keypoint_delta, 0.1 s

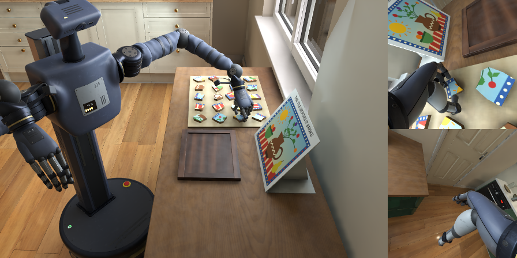R -363 578 581, 0 100 0, 77 0 -64, 96, tips 15 -12 123, 21 106 124, 4 106 125, -13 107 122, -28 104 102. L 210 875 1223, -1 100 0, -40 -1 92, 29, tips 16 -16 107, 16 -77 107, 6 -43 75, -10 -40 66, -21 -39 59. Base. Camera 891, -1 61 79, 100 1 0

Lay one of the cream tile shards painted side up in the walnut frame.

R500500500 L500501500503500497499500505t500498499i500502500m499500500r500500500l500500501
